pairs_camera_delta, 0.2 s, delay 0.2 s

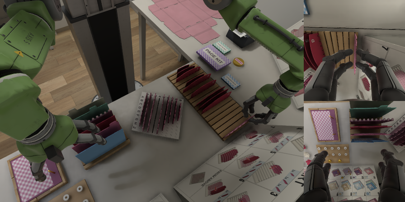R -192 120 415, -4 51 86, 83 -47 31, 126, tips 18 -74 147, 18 74 147, -18 74 147, -18 -74 147. L 370 52 647, -12 56 82, 55 72 -41, 6, tips 19 11 147, 18 -11 147, -18 -11 146, -18 11 146. Base. Camera 654, 4 -51 -86

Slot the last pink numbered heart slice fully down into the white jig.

R: position x=+0 y=+0 z=+0 rotation rx=+0.1 ry=+0.0 rz=+0.0 | L: position x=-1 y=+1 z=+1 rotation rx=-0.1 ry=+0.1 rz=-0.2 grip=+1 thumb thumb_x=+0 thumb_y=+0 thumb_z=+0 index index_x=+0 index_y=+0 index_z=+0 middle middle_x=+0 middle_y=+0 middle_z=+0 ring ring_x=+0 ring_y=+0 ring_z=+0 | base forward=+0 left=+0 turn_left=+0.0
